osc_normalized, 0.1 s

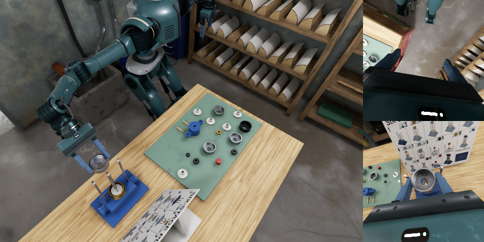R 230 -796 274, 72 -19 -67, -25 -97 0, 58. L 271 97 273, 0 0 -100, 0 100 0, 110. Base. Camera 599 -1000 937, -23 56 -79, 91 41 2

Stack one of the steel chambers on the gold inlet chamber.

[0.032, -0.008, -0.110, 0.000, 0.000, 0.000, 0.13, 0.000, 0.000, 0.000, 0.000, 0.000, 0.000, -1.00, 0.000, 0.000, 0.000]
